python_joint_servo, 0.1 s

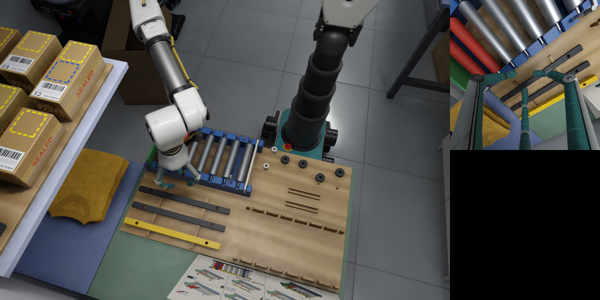R joints 78 58 -97 98 79 -74 20, 569 -367 865, 0 -1 -100, 93 38 0, 43, tips 0 -28 200, 24 14 200, -24 14 199. Torso joints 430. Base. Camera 921 -117 1765, -47 -14 -87, -26 96 -2
arm.servo_j([1.358, 1.012, -1.696, 1.711, 1.387, -1.287, 0.350])
arm.gripper.move(0.043)
arm.move_thumb(0.000, -0.028, 0.200)
arm.move_index(0.024, 0.014, 0.200)
arm.move_middle(-0.024, 0.014, 0.199)
torso.move(0.430)
base.move(0.000, 0.000, 0.000)

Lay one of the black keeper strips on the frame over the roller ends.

arm.servo_j([1.324, 0.904, -1.675, 1.551, 1.404, -1.269, 0.629])
arm.move_thumb(0.000, -0.028, 0.199)
arm.move_middle(-0.025, 0.014, 0.199)
